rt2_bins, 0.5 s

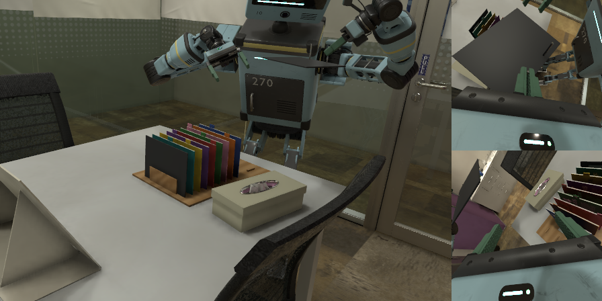R 445 -97 358, 59 63 -50, 47 -77 -43, 110. L 494 237 466, -13 -70 -71, -98 18 0, 4. Base. Camera 1828 324 576, -90 -27 -34, -32 95 7

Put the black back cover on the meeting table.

0 128 128 128 128 128 128 0 128 128 128 128 128 128 255 133 101 138
